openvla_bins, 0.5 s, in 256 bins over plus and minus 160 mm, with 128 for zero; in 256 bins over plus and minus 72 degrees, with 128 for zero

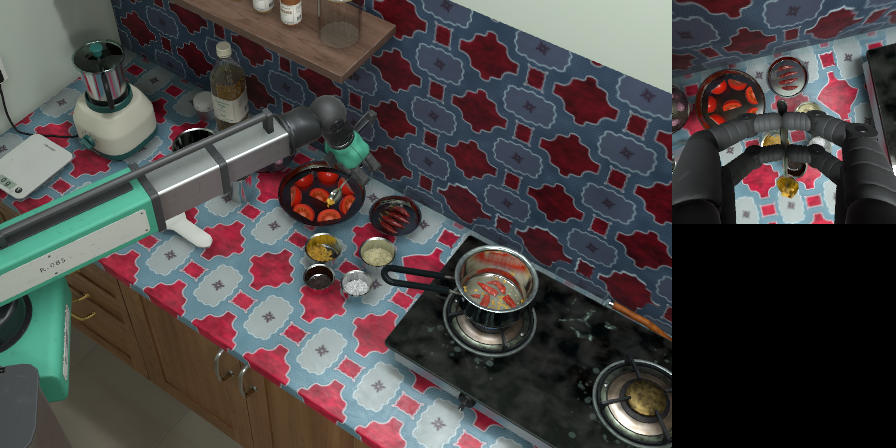R 50 -119 1914, 27 37 89, 68 57 -45, 0, tips 18 -8 129, 18 6 129, -18 9 130, -18 -8 131. Camera 2481, 0 -63 -78

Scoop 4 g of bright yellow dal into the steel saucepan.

205 155 117 119 127 144 0 128 128 128 128 128 128 128 128 128 128 128 128
